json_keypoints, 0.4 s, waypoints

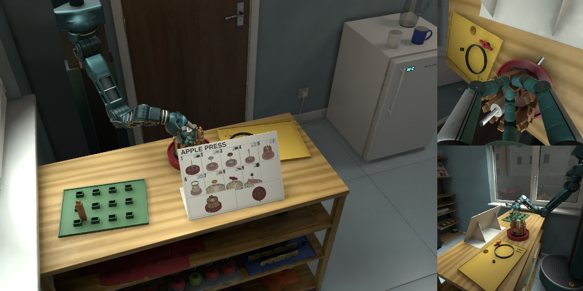R 545 321 156, 12 52 -84, -22 -82 -54, 6, tips 0 -10 152, 10 6 152, -11 6 153. Base. Camera 1909 -59 1344, -71 26 -65, 35 94 -1
{"arm": {"points": [531.0, 257.7, 257.4, 547.9, 331.4, 163.3, 542.2, 309.9, 149.1], "thumb": [0.0, -9.8, 151.9], "index": [10.3, 5.9, 152.5], "middle": [-11.0, 6.3, 152.5]}, "base": [0.0, 0.0, 0.000]}

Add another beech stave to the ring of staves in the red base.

{"arm": {"points": [527.3, 238.6, 236.2, 547.8, 325.9, 155.8, 544.0, 311.9, 142.1], "thumb": [0.0, -9.4, 151.5], "index": [7.9, 4.6, 151.3], "middle": [-8.6, 4.7, 150.6]}}
